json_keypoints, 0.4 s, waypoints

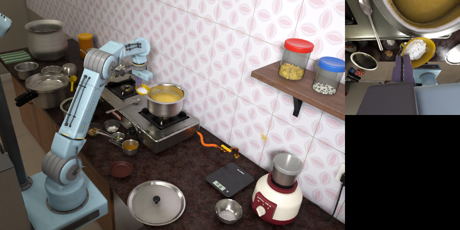R 571 237 302, -1 4 -100, 17 -98 -4, 3. Base. Camera -242 -935 1061, 56 62 -55, 77 -64 6
{"arm": {"points": [571.7, 232.2, 421.4, 568.9, 248.7, 302.1, 572.9, 226.1, 301.1]}, "base": [0.0, 0.0, 0.000]}

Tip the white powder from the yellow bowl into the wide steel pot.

{"arm": {"points": [650.6, 189.4, 422.0, 648.2, 251.9, 319.1, 648.9, 233.7, 310.1]}, "base": [0.0, -0.2, 0.000]}
